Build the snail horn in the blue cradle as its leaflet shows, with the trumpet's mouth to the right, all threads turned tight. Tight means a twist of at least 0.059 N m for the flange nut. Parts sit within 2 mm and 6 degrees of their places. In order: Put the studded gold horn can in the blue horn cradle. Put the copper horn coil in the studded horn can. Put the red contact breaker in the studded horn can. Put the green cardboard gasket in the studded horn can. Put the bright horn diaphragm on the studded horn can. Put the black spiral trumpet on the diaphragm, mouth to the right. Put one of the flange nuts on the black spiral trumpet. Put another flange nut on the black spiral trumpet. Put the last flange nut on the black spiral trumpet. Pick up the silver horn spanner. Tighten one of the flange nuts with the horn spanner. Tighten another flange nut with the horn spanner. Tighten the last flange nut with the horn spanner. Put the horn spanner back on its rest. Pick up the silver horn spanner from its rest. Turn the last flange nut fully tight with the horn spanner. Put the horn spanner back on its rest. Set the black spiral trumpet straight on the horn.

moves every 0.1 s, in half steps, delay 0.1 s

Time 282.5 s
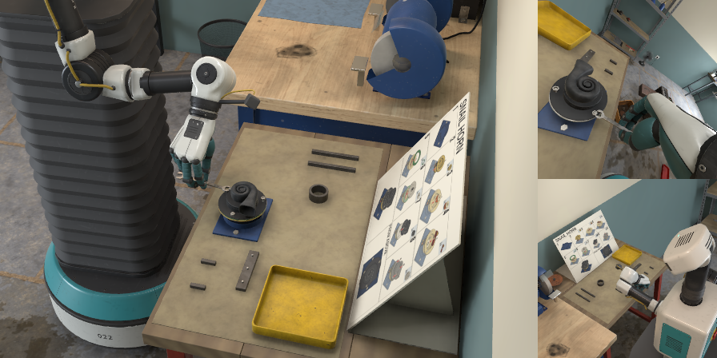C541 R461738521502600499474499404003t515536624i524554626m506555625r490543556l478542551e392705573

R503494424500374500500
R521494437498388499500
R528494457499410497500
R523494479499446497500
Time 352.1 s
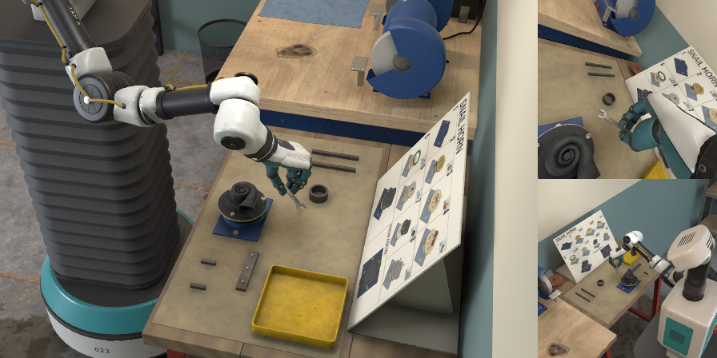C541 R508725504504600497588498547003t515536624i523554626m506555625r490543556l478542551e418689531

R497496540 B503484500
R499496540 B503483500
R499498540 B503482500
R499496540 B503482500
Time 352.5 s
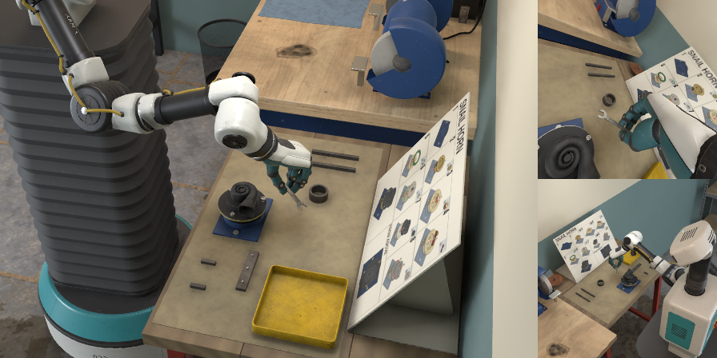C541 R508726504504600497588498547003t515536624i523554626m506555625r490543556l478542551e417693527

R499496540 B503482500
R500496543 B503482500
R499494545 B504482500
R498498542 B503482500
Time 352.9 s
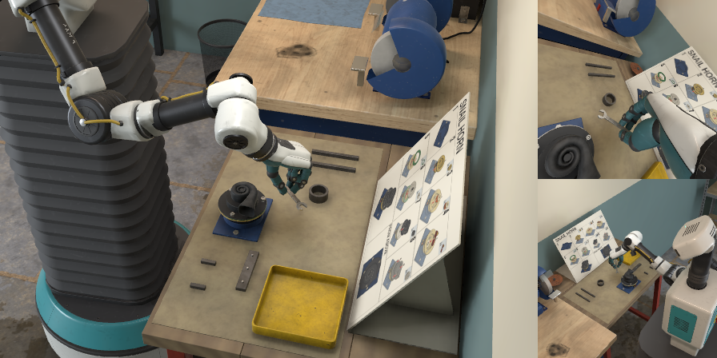C541 R508725504504600497588498547003t515536624i523554626m506555625r490543556l478542551e416696524

R498498542 B503482500
R499496540 B503482501
R499494540 B503483501
R500498539 B503483500
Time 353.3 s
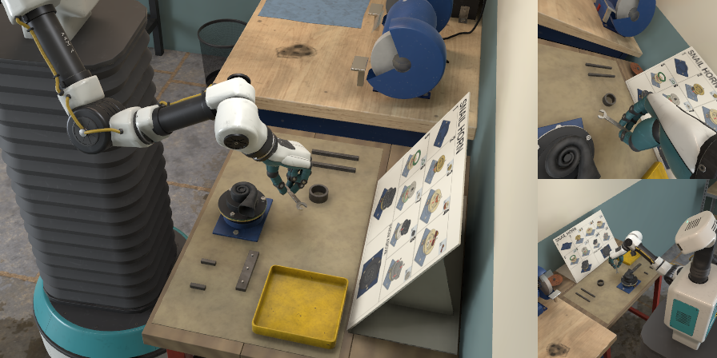C541 R508725504504600497588498547003t515536624i523554626m506555625r490543556l478542551e415699521

R499496540 B503484500
R498496536 B503485500
R498496536 B503485500
R498496536 B503485500
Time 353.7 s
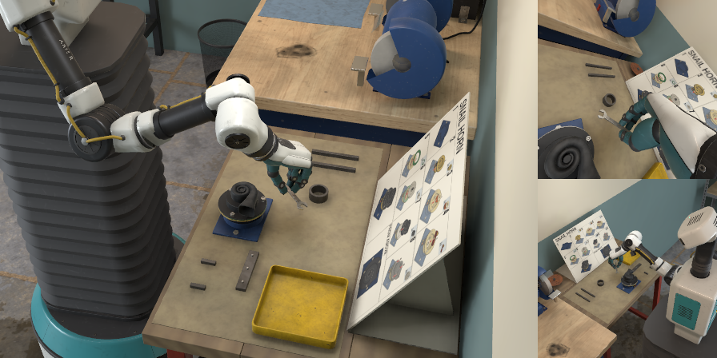C541 R508725504504600497588498547003t515536624i523554626m506555625r490543556l478542551e416702519

R497498533 B502486500
R499496530 B502487500
R499496530 B502488500
R500494528 B502489500
